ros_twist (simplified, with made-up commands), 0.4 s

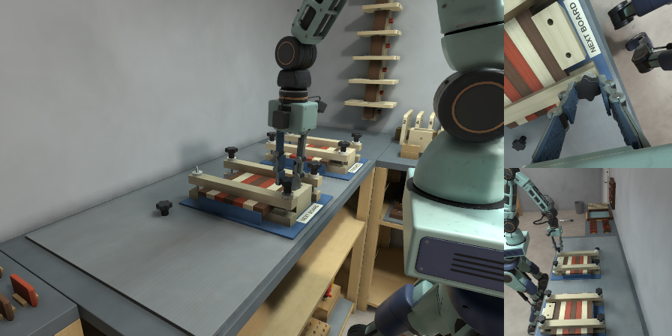R 350 -88 137, 2 0 -100, -94 33 -2, 35. Base. Camera 147 590 401, 38 -87 -32, -92 -40 0

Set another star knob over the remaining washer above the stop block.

twist: {linear: {x: 0.000, y: 0.000, z: 0.000}, angular: {x: 0.06, y: 0.01, z: -1.94}}
gripper: {position: 0.000}
cmd_vel: {linear: {x: 0.000, y: 0.000}, angular: {z: 0.000}}
